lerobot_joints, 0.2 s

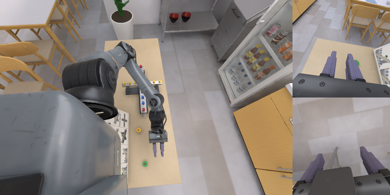R joints 9 -2 1 97 -21 -95 20, 519 -215 964, 21 0 -98, 0 -100 0, 94. L joints 10 60 -61 121 -31 2 -158, 232 63 971, -2 -85 -52, -100 2 0, 27. Torso joints 580. Base. Head 85 65. Camera 165 61 1692, 4 43 -90, 100 -9 0
{"right_j1.pos": 9.4, "right_j2.pos": -2.0, "right_j3.pos": 1.2, "right_j4.pos": 97.4, "right_j5.pos": -21.0, "right_j6.pos": -95.1, "right_j7.pos": 19.7, "right_grip.pos": 100, "left_j1.pos": 10.2, "left_j2.pos": 59.6, "left_j3.pos": -61.2, "left_j4.pos": 121.3, "left_j5.pos": -31.1, "left_j6.pos": 2.0, "left_j7.pos": -157.5, "left_grip.pos": 28, "t1.pos": 580.3, "forward.pos": 0.0, "left.pos": 0.0, "turn_left.pos": 0.0, "pan.pos": 85.0, "tilt.pos": 64.7}

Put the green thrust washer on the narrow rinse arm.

{"right_j1.pos": 9.5, "right_j2.pos": -2.1, "right_j3.pos": 1.1, "right_j4.pos": 97.4, "right_j5.pos": -20.9, "right_j6.pos": -95.1, "right_j7.pos": 19.8, "right_grip.pos": 100, "left_j1.pos": 10.2, "left_j2.pos": 59.6, "left_j3.pos": -61.1, "left_j4.pos": 121.3, "left_j5.pos": -31.1, "left_j6.pos": 2.1, "left_j7.pos": -157.5, "left_grip.pos": 28, "t1.pos": 580.4, "forward.pos": -38.3, "left.pos": -31.2, "turn_left.pos": 0.0, "pan.pos": 84.9, "tilt.pos": 64.7}
